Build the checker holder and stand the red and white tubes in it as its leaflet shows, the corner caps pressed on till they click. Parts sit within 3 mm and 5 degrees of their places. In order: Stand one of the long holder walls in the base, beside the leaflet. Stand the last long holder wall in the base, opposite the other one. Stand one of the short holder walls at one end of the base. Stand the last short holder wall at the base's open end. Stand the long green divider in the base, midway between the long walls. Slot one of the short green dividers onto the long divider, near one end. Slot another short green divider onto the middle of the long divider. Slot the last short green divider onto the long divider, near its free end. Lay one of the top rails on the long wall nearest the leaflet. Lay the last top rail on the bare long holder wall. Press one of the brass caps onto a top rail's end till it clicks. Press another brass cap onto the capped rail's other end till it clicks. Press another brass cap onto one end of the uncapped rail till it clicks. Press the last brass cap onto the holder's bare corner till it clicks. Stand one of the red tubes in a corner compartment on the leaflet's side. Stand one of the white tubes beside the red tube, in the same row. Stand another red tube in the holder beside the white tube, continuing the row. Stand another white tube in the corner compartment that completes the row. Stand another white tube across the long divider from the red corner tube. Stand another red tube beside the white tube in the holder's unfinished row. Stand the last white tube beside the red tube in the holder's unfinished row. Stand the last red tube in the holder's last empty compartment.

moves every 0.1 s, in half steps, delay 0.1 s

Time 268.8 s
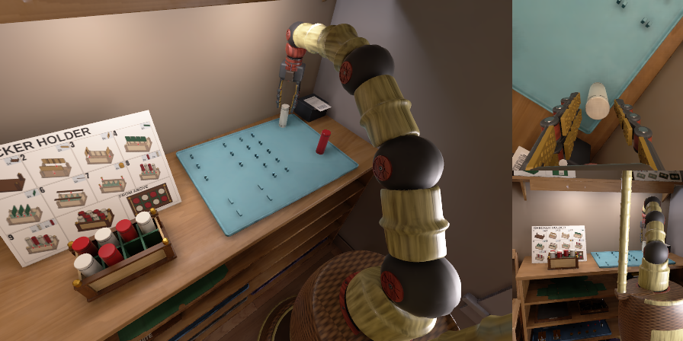C545 R542638483500600499406500533050e566554382

hold
R500496496502500501460
R500496496502500501460
hold
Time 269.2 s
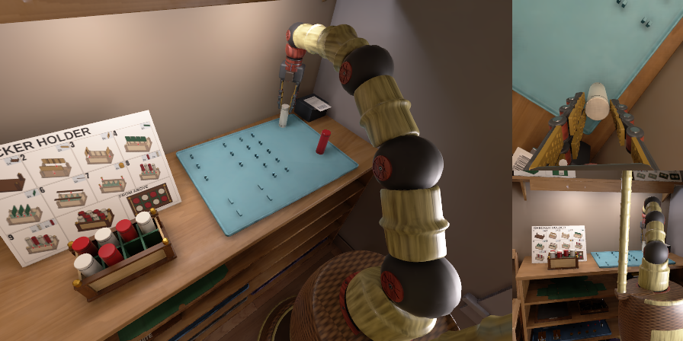C545 R542638483499600500406499533034e567553381

hold
hold
hold
R499494497
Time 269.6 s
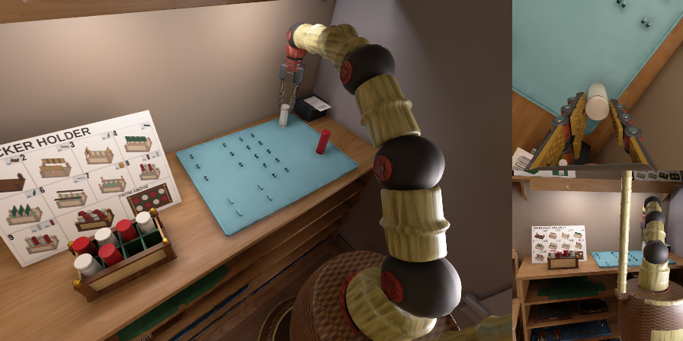C545 R542638483499600500406500533034e566553381

R499480497
R499466495
R496462488
R488466477
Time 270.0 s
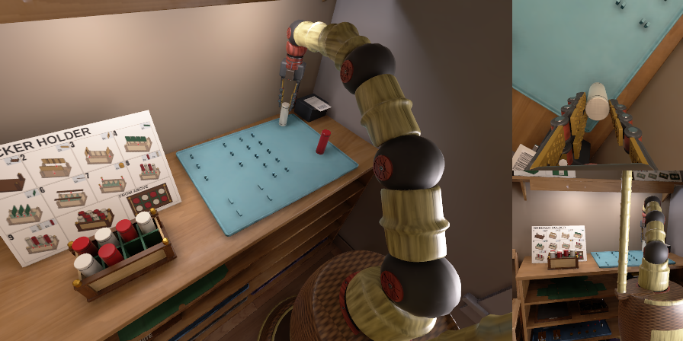C545 R542635483499600500406499533033e567552381

R477474453
R463480429
R454482405
R444482390498498499500
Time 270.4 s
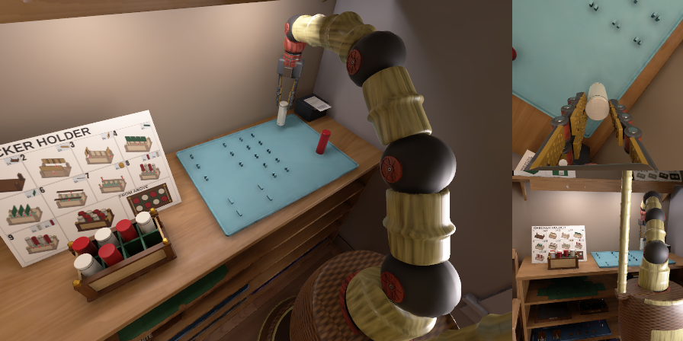C545 R536629472499600500406499533033e565539368

R442484386
R440486385498498499500
R442486386497498501500
R442486386497496501500
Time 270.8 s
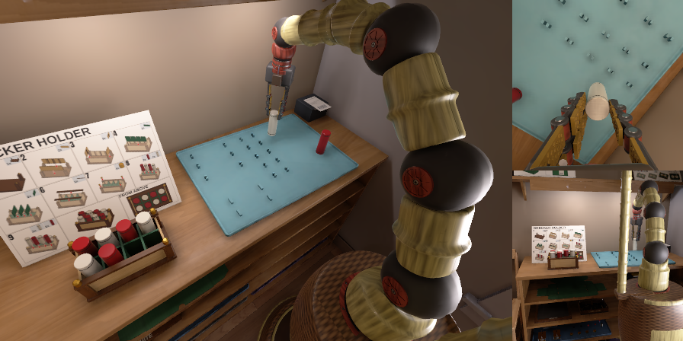C545 R524627447500600501405500532033e562526350

R442484386
R442486386497498501500
R441484388497498501500
R441486388497498501500
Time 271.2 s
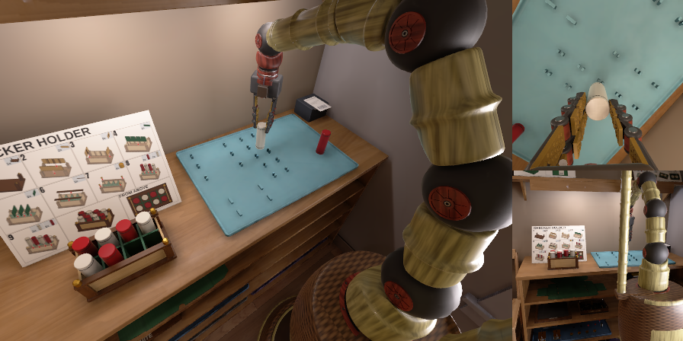C545 R511624422500600501405500530033e561518333

R440484390497496501500
R439484391
R436482392497498501500
R434482391497498501500
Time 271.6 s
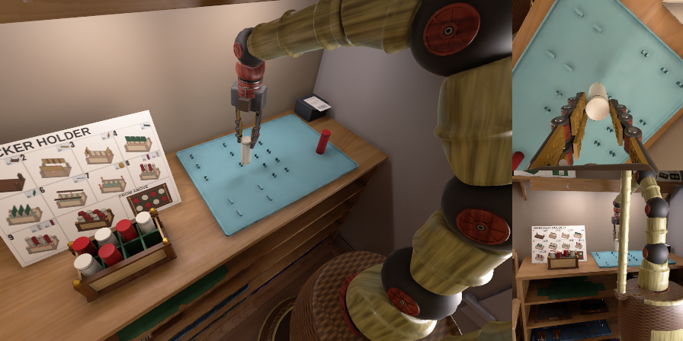C545 R497622398500600501404500528033e561514320

R433482393
R432480395499496502500
R429478397
R429478397497498501500
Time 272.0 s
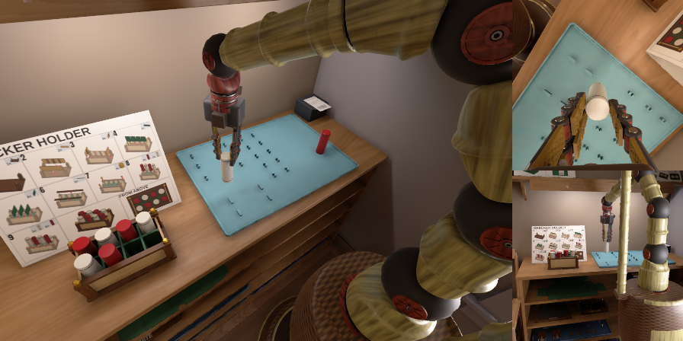C545 R483618374501600501403500526033e560512311

R429480397497498501500
R429480397497496501500
R426480398
R425480399496498502500
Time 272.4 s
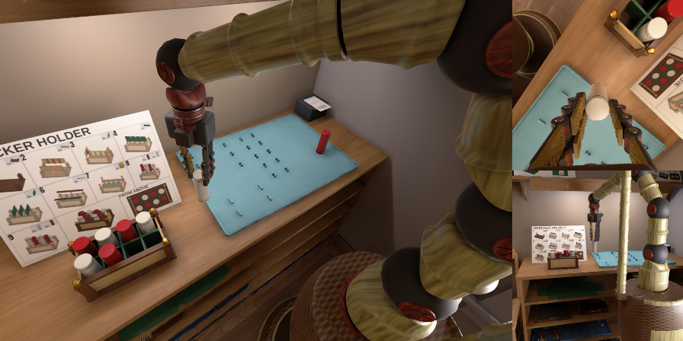C545 R467615351501600501403501524033e555512306

R422480400498498503500
R417482404499496502500
R416488415
R415494428
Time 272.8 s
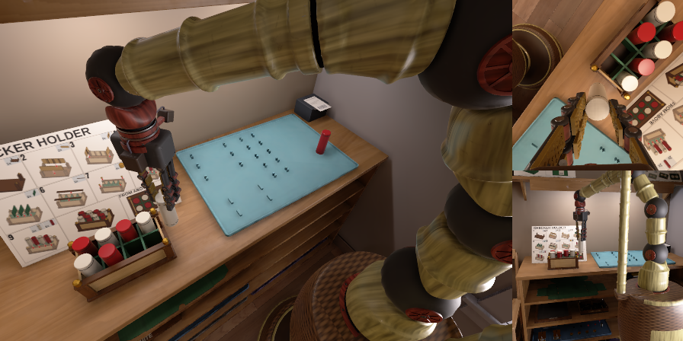C545 R450612330501600501402501522033e546515302

R424504448
R442512465
R465514481
R485512491
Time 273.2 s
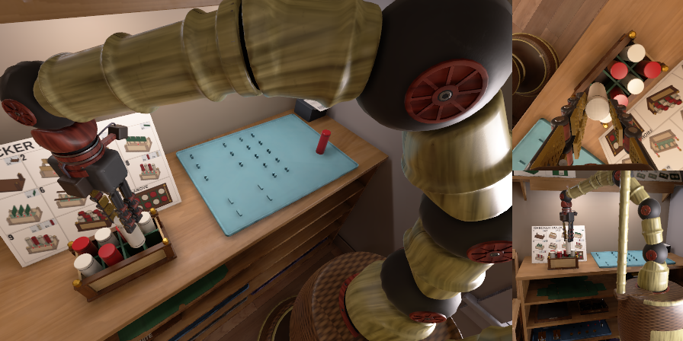C545 R435614319501600500402501522033e535519301

R498508496
hold
hold
hold
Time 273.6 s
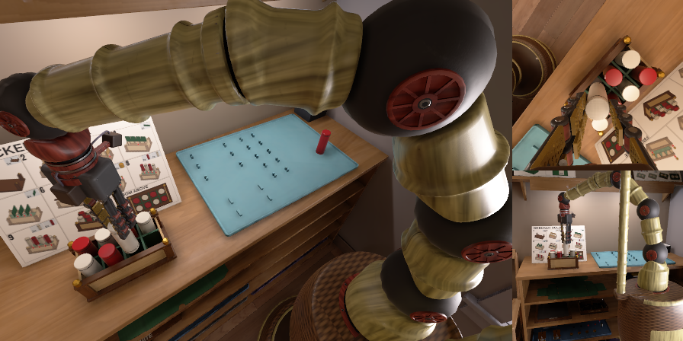C545 R433616319501600500402501522033e534520301

hold
hold
R505494503
R507494504
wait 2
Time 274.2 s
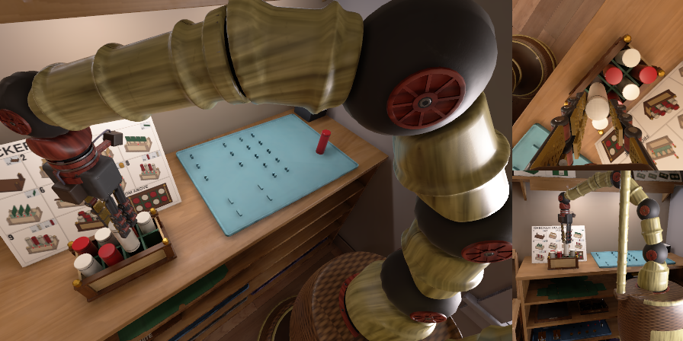C545 R434616319500600500402500522033e535519301

hold
R501508498499500502500
R501520498
R503538499
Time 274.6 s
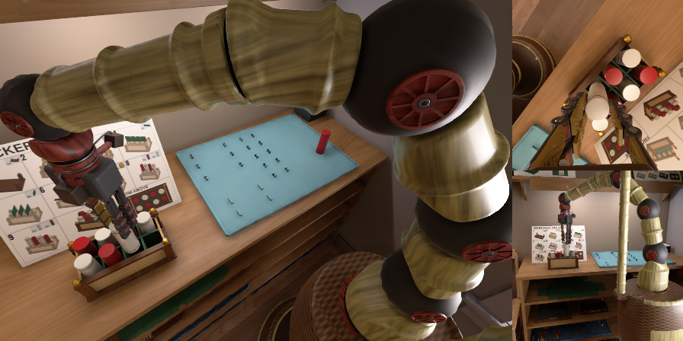C545 R434619319500600499402500522033e534520301

R503548499
R503556499
R503552499
R503538499
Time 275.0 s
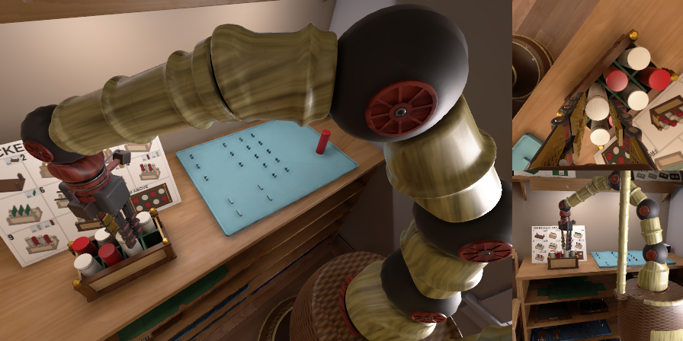C545 R434631319500600499402500522033e531523302

R503520499
hold
hold
R503496499
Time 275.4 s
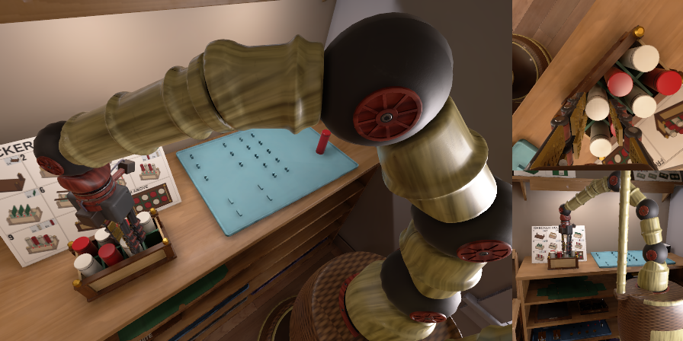C545 R434634319500600500402500522033e530523302

hold
hold
hold
R503500499
R503504499500500500510
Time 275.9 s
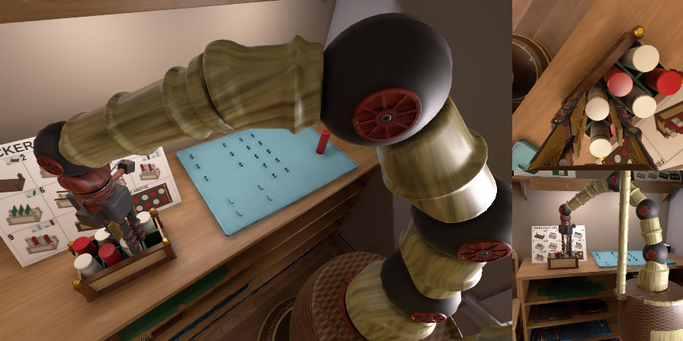C545 R434634319500600500402500522033e530524302

R503502499500500500509
R503498499
hold
hold
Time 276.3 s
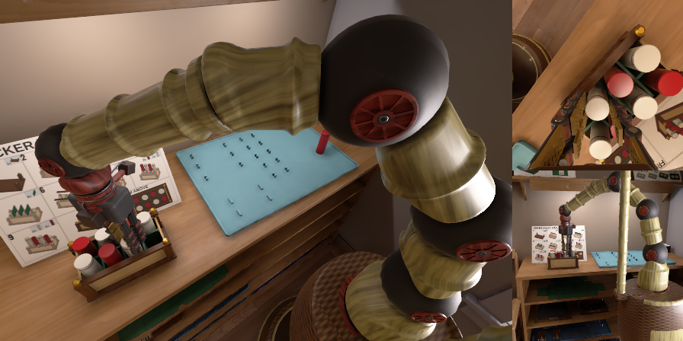C545 R434635319500600500402500522035e530524302

hold
R503494499
R503480499
R504464500500500500508
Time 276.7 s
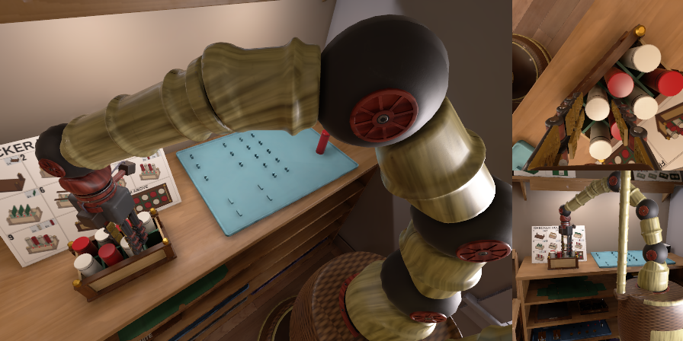C545 R434635319500600499402500522043e530523302

R513460505
R523462516
R547466535
R569468553
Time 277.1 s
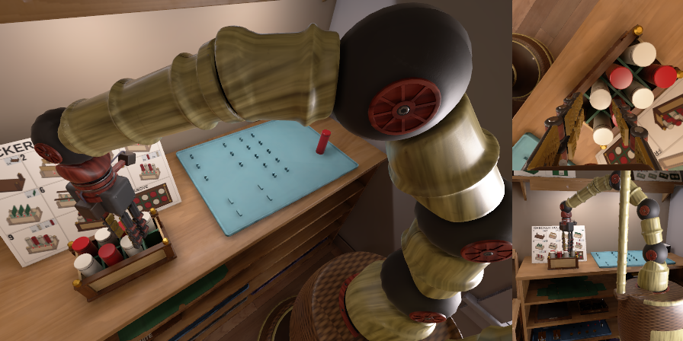C545 R437627322500600499402500522050e536520303

R586470567
R595472575500502500500
R600480578
R602486579501504498500
